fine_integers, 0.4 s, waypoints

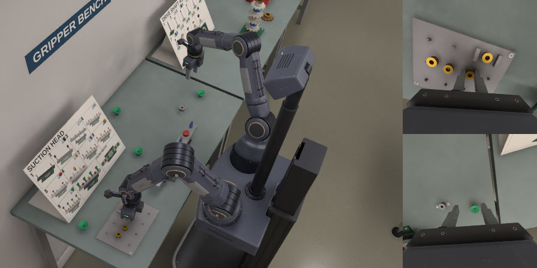R 482 -421 132, 0 -1 -100, -16 -99 1, 52. L 367 327 22, 0 0 -100, 22 -98 0, 20. Base. Camera -67 1016 1571, 19 -60 -77, -90 -43 12
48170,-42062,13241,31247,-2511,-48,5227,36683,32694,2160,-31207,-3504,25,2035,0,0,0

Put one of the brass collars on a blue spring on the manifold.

48180,-42044,13245,31248,-2510,-48,5227,36636,31749,6962,-31204,-3507,50,1034,8,-1,0
